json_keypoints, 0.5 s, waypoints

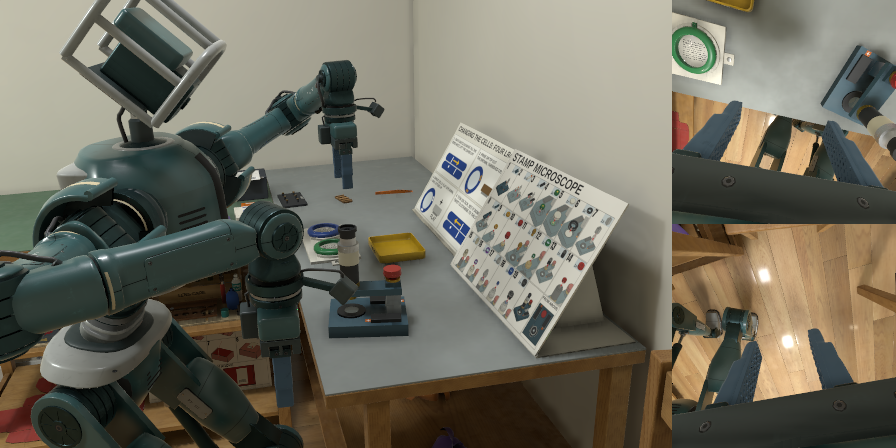R 342 -321 149, 0 -1 -100, 31 -95 1, 47. L 313 296 248, 0 0 -100, 37 -93 0, 80. Base. Camera 566 -1007 616, -19 92 -33, 98 19 -5
{"right": {"points": [342.6, -320.3, 269.3, 331.6, -289.2, 149.1, 352.3, -353.2, 149.5]}, "left": {"points": [312.9, 296.3, 367.7, 331.7, 249.9, 247.7, 295.1, 343.0, 247.7]}, "base": [0.0, 0.0, 0.000]}

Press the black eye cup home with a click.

{"done": true}
